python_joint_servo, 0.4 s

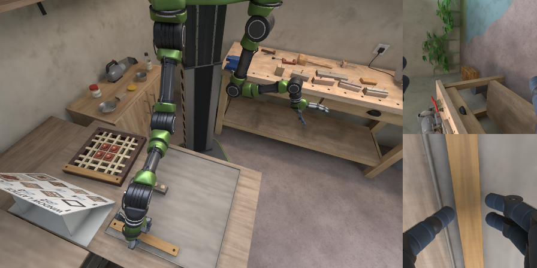R joints 26 35 62 -10 -60 -165, 662 -524 50, -2 1 -100, -77 64 2, 33, tips 0 -25 146, 12 24 147, -12 24 147. L joints 43 -14 132 0 -92 0, 402 521 148, 66 62 -42, -31 -28 -91, 126, tips 0 75 145, 12 -74 147, -12 -74 147. Torso joints 662. Base. Camera 915 -400 882, -61 25 -75, 34 94 4
right.servo_j([0.458, 0.612, 1.091, -0.168, -1.045, -2.873])
right.gripper.move(0.033)
right.move_thumb(0.000, -0.025, 0.146)
right.move_index(0.012, 0.024, 0.147)
right.move_middle(-0.012, 0.024, 0.147)
left.servo_j([0.754, -0.250, 2.301, -0.001, -1.606, -0.001])
left.gripper.move(0.126)
left.move_thumb(0.000, 0.075, 0.145)
left.move_index(0.012, -0.074, 0.147)
left.move_middle(-0.012, -0.074, 0.147)
torso.move(0.662)
base.move(0.000, 0.000, 0.000)

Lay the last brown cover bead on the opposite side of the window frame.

right.servo_j([0.456, 0.611, 1.045, -0.183, -0.998, -2.846])
right.gripper.move(0.039)
right.move_thumb(0.000, -0.028, 0.146)
right.move_index(0.012, 0.027, 0.147)
right.move_middle(-0.012, 0.027, 0.147)
